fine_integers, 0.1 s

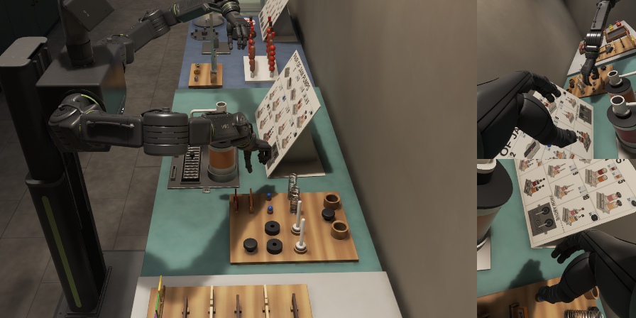R 534 -77 115, 7 -7 -100, 68 73 0, 45, tips 12 11 105, 20 69 105, 6 68 105, -8 34 55, -18 33 50. L 477 297 335, 0 -39 -92, -51 79 -34, 54, tips 13 -6 105, 20 -73 105, 6 -73 105, -8 -34 55, -18 -33 50. Base. Camera 475 -1217 957, 0 81 -58, 100 -1 -1
53393,-7672,11476,11186,28429,-570,4531,1217,1052,10468,2019,6856,10495,587,6831,10535,-808,3408,5546,-1826,3323,4991,47684,29690,33523,7809,-28756,5834,5417,1260,-606,10454,2034,-7289,10517,562,-7277,10484,-831,-3383,5548,-1811,-3309,4964,0,0,0

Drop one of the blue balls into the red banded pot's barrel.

56704,-10879,7924,11713,28983,-22,4547,1213,1075,10467,2017,6860,10493,585,6835,10531,-810,3416,5492,-1814,3322,4995,47694,29710,33503,7802,-28747,5839,5438,1256,-634,10454,2033,-7308,10517,561,-7295,10486,-847,-3360,5514,-1787,-3314,4944,0,14,-1
